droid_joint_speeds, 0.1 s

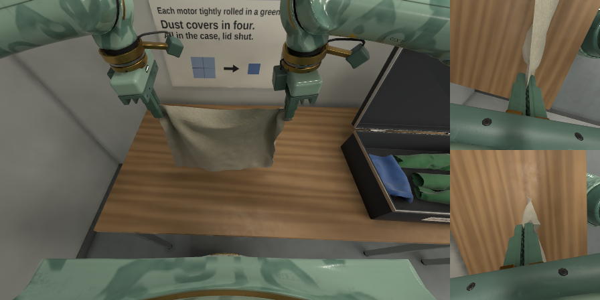R joints 104 34 -87 110 140 -127 30, 430 -152 350, 7 -14 -99, -100 -1 -7, 2. L joints 102 43 -85 112 134 -113 19, 430 162 349, 6 -7 -100, -100 -4 -6, 2. Torso joints 399. Base. Head 0 54. Camera 119 0 625, 58 0 -81, 0 -100 0

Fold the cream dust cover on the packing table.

[0.15, -0.13, -0.31, 0.07, 0.15, -0.11, 0.23, 1.00, 0.03, -0.02, -0.12, 0.14, 0.06, -0.07, 0.11, 1.00, 0.000, 0.000, 0.000, 0.00, 0.00, 0.00]
